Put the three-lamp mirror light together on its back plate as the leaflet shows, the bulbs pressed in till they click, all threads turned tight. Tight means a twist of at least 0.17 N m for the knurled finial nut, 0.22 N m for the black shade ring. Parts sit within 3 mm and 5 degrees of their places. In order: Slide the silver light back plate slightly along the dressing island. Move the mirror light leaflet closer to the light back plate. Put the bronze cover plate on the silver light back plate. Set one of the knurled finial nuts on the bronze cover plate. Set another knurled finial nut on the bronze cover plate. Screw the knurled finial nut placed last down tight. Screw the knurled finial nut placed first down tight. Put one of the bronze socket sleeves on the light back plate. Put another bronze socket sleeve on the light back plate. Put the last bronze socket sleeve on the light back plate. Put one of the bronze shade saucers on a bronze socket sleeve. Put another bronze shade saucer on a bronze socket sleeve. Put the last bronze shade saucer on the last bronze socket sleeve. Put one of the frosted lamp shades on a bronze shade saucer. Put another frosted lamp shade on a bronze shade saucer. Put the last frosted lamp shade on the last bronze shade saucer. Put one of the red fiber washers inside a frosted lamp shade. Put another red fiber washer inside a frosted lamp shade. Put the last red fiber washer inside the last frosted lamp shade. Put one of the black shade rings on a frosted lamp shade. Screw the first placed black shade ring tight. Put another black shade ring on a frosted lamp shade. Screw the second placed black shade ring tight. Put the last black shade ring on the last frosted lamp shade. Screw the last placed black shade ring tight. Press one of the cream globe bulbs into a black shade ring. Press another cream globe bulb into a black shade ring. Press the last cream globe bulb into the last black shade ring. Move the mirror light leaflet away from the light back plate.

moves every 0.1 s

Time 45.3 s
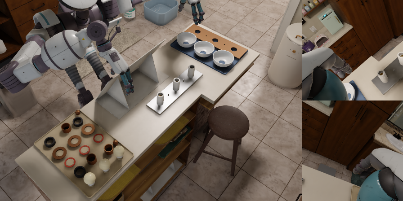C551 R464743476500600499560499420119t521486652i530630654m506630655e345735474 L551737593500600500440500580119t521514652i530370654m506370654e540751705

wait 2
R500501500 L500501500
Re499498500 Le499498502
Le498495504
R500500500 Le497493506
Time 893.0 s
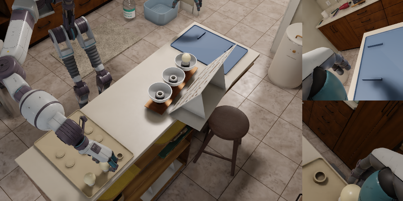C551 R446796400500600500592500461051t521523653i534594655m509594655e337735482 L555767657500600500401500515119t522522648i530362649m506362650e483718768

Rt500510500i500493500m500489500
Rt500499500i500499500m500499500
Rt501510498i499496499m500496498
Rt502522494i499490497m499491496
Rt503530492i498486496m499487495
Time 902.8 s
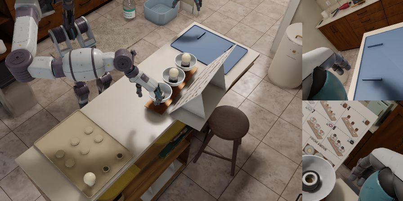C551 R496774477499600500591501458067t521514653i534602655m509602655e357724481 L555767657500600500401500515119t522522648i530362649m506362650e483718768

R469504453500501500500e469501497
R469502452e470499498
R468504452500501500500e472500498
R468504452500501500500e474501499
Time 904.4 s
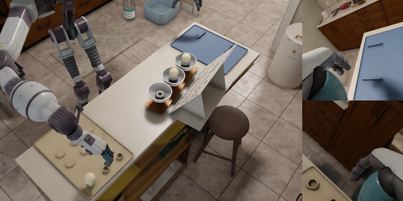C551 R441779397500600501589501454067t521514653i534602655m509602655e331726481 L555767657500600500401500515119t522522648i530362649m506362650e483718768

R472502457e511500500
R475502463499501500500e513499499
R482502473
R489501483499501500500
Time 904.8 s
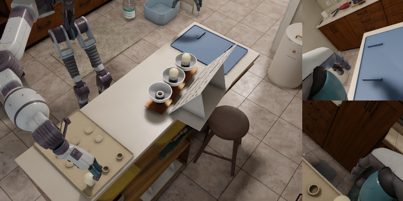C551 R432780383500600501588500453067t521514653i534602655m509602655e336726481 L555767657500600500401500515119t522522648i530362649m506362650e483718768

R496500492
R498500497
hold
hold
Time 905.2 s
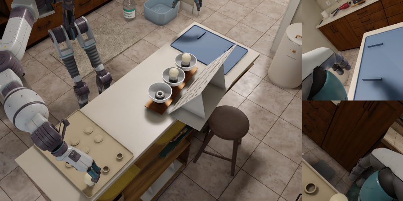C551 R431780382500600500588500452067t521514653i534602655m509602655e337726481 L555767657500600500401500515119t522522648i530362649m506362650e483718768

R501512501
R501524502
R501531503
R501528502
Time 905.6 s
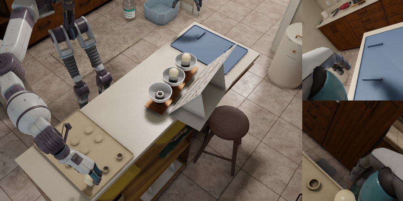C551 R431789383500600500588500452067t521514653i534602655m509602655e338730481 L555767657500600500401500515119t522522648i530362649m506362650e483718768

R501524501
R500521501
R500512501
hold
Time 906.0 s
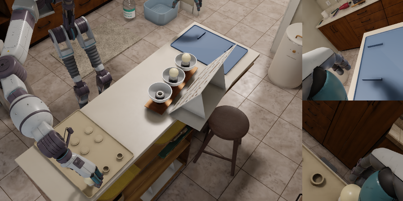C551 R431796383500600500588500452067t521514653i534602655m509602655e338734482 L555767657500600500401500515119t522522648i530362649m506362650e483718768

R500500500
hold
Rt500502500i500499500m500498500
Rt500506500i500495500m500494500
Rt500509500i500492500m500491500
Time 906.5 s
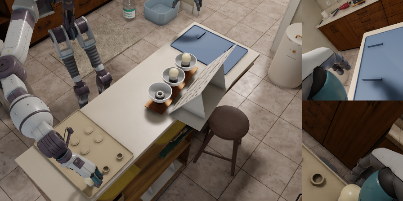C551 R431796383500600500588500452060t521518654i534599655m509598655e338734482 L555767657500600500401500515119t522522648i530362649m506362650e483718768

Rt500511500i500490500m500490500
Rt500511500i500489500m500489500
Rt500510500i500489500m500494500
Rt500497499i500494499m500500499
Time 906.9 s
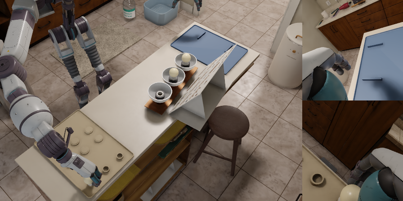C551 R431796383500600500588500452044t521525654i534588655m509590656e338734482 L555767657500600500401500515119t522522648i530362649m506362650e483718768

Rt501506498i499498499m500496498
Rt502519496i499494498m500490497
Rt503530493i499489497m499486496
Rt503531492i499487497m499485495
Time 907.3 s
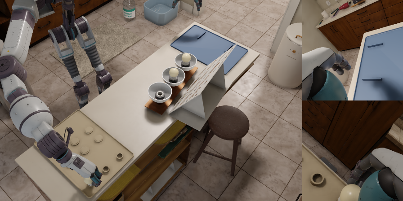C551 R431796383500600500588500452042t521526653i534588654m509589654e338734482 L555767657500600500401500515119t522522648i530362649m506362650e483718768

Ri498486497
hold
hold
hold
R500489500
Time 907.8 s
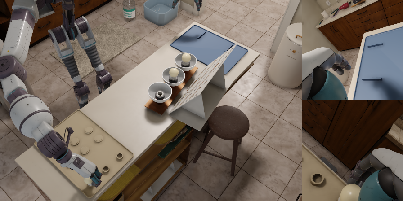C551 R431796383500600500588500452042t522526653i534588654m509589654e338734482 L555767657500600500401500515119t522522648i530362649m506362650e483718768

R502478502e496487498
R510472514e489484497
R519476529
R526483541
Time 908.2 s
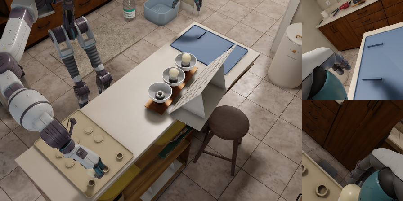C551 R436787391500600500588500452042t522526653i534588654m509589654e334730481 L555767657500600500401500515119t522522648i530362649m506362650e483718768

R531485545
R532488547501499500500e492493500
R533490548e497492499
R532489548
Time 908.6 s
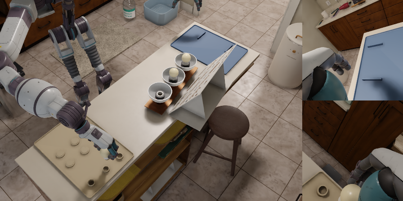C551 R448782407500600499588500453042t522526653i534588654m509589654e330727481 L555767657500600500401500515119t522522648i530362649m506362650e483718768

R532490548
R532487547501500500500
R532488548t501529493e510494499
R532489548e513493498
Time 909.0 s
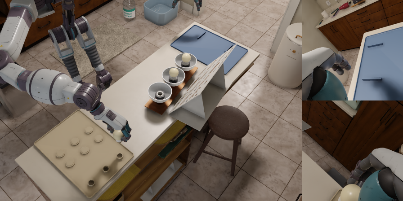C551 R463777429500600500588500453042t521526653i534588654m509589654e332725481 L555767657500600500401500515119t522522648i530362649m506362650e483718768

R533489548e515494498
R532490548e520496498
R532488547e521495499
R532489548e524495500
